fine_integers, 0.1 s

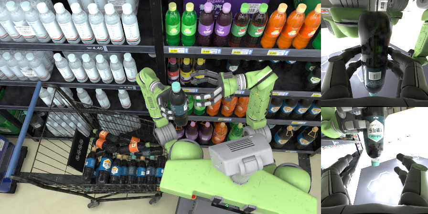R 292 215 1534, -35 93 -10, -92 -32 25, 102, tips 19 -59 147, 18 59 147, -18 59 147, -18 -59 147. L 248 267 1424, -60 -77 23, 78 -62 -5, 56, tips 19 36 146, 18 -36 146, -18 -36 146, -18 36 146. Base. Camera -257 151 2432, 44 17 -88, 27 -96 -5
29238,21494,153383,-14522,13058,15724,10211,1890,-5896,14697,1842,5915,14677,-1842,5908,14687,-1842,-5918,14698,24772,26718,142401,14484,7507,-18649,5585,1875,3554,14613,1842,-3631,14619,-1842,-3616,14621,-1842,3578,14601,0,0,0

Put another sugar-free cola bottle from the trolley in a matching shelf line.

28453,23132,152874,-14347,12954,15416,9483,1890,-5346,14698,1842,5465,14677,-1842,5508,14687,-1842,-5518,14698,24761,26716,142486,14493,7508,-18648,4141,1854,-101,13212,1842,1455,12290,-1842,1460,12297,-1842,-1384,12287,-4,5,2
